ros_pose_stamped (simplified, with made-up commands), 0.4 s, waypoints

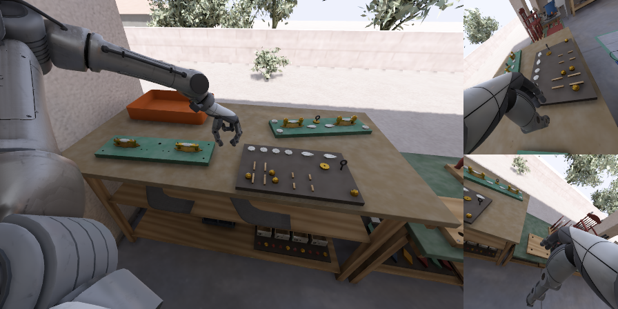R 501 -451 255, 0 0 -100, 100 0 0, 104, tips 9 -10 133, 25 112 135, 7 113 135, -11 113 131. L 594 325 102, -8 -5 -100, -69 72 2, 27, tips 15 -29 134, 26 -74 135, 7 -71 135, -11 -44 71. Base. Head 29 39. Camera 128 42 483, 68 38 -63, 49 -87 0
right_pose: {position: {x: 0.5007, y: -0.4510, z: 0.2546}, orientation: {x: -0.707, y: -0.707, z: 0.001, w: 0.001}}
right_gripper: {position: 0.1037}
right_thumb: {thumb_x: 0.0088, thumb_y: -0.0100, thumb_z: 0.1331}
right_index: {index_x: 0.0249, index_y: 0.1122, index_z: 0.1349}
right_middle: {middle_x: 0.0065, middle_y: 0.1127, middle_z: 0.1353}
right_ring: {ring_x: -0.0114, ring_y: 0.1131, ring_z: 0.1313}
left_pose: {position: {x: 0.5939, y: 0.3252, z: 0.1023}, orientation: {x: 0.374, y: -0.926, z: 0.007, w: 0.048}}
left_gripper: {position: 0.0271}
left_thumb: {thumb_x: 0.0151, thumb_y: -0.0292, thumb_z: 0.1336}
left_index: {index_x: 0.0256, index_y: -0.0738, index_z: 0.1354}
left_middle: {middle_x: 0.0068, middle_y: -0.0711, middle_z: 0.1350}
left_ring: {ring_x: -0.0107, ring_y: -0.0437, ring_z: 0.0705}
base: {forward: 0.0000, left: 0.0000, turn_left: 0.000}
head: {pan: 0.513, tilt: 0.674}

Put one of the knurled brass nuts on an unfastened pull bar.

right_pose: {position: {x: 0.5014, y: -0.4514, z: 0.2542}, orientation: {x: -0.707, y: -0.707, z: 0.000, w: 0.001}}
left_pose: {position: {x: 0.5991, y: 0.2767, z: 0.1030}, orientation: {x: 0.573, y: -0.819, z: 0.001, w: 0.011}}
left_gripper: {position: 0.0276}
left_thumb: {thumb_x: 0.0152, thumb_y: -0.0285, thumb_z: 0.1346}
left_index: {index_x: 0.0252, index_y: -0.0727, index_z: 0.1353}
left_middle: {middle_x: 0.0068, middle_y: -0.0729, middle_z: 0.1350}
left_ring: {ring_x: -0.0107, ring_y: -0.0437, ring_z: 0.0710}
head: {pan: 0.511, tilt: 0.675}
